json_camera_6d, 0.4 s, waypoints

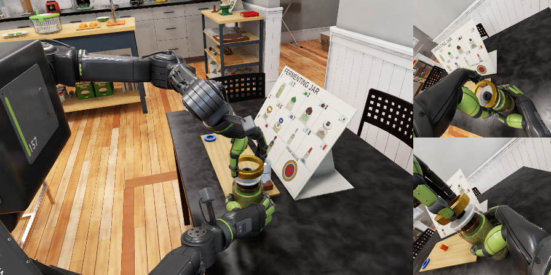R 103 153 766, 8 -25 97, 100 -2 -9, 69, tips 15 6 124, 21 89 126, 4 90 126, -12 91 122, -28 87 109. L 97 64 716, 7 87 49, -76 37 -53, 69, tips 15 -6 125, 24 -89 126, 6 -90 125, -10 -43 56, -22 -42 51. Base. Camera 610, -7 -87 -50
{"right": {"position": [0.103, 0.153, 0.766], "rotation": [-0.043, -0.969, -0.243, 0.996, -0.021, -0.092], "gripper": 0.069, "thumb": [0.015, 0.006, 0.124], "index": [0.021, 0.089, 0.126], "middle": [0.004, 0.090, 0.126], "ring": [-0.012, 0.091, 0.122], "little": [-0.028, 0.087, 0.109]}, "left": {"position": [0.097, 0.064, 0.716], "rotation": [0.641, 0.340, -0.688, -0.765, 0.366, -0.530], "gripper": 0.069, "thumb": [0.015, -0.006, 0.125], "index": [0.024, -0.089, 0.126], "middle": [0.006, -0.090, 0.125], "ring": [-0.010, -0.043, 0.056], "little": [-0.022, -0.042, 0.051]}, "base": [0.000, 0.000, 0.000]}

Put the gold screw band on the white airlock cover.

{"right": {"position": [0.104, 0.153, 0.766], "rotation": [-0.041, -0.969, -0.244, 0.996, -0.019, -0.091], "gripper": 0.055, "thumb": [0.016, 0.033, 0.121], "index": [0.020, 0.077, 0.126], "middle": [0.005, 0.082, 0.125], "ring": [-0.012, 0.086, 0.122], "little": [-0.028, 0.088, 0.109]}, "left": {"position": [0.096, 0.072, 0.720], "rotation": [0.640, 0.341, -0.688, -0.765, 0.366, -0.530], "gripper": 0.054, "thumb": [0.016, -0.030, 0.123], "index": [0.023, -0.077, 0.126], "middle": [0.006, -0.076, 0.123], "ring": [-0.010, -0.043, 0.056], "little": [-0.022, -0.042, 0.051]}, "base": [0.000, 0.000, 0.000]}
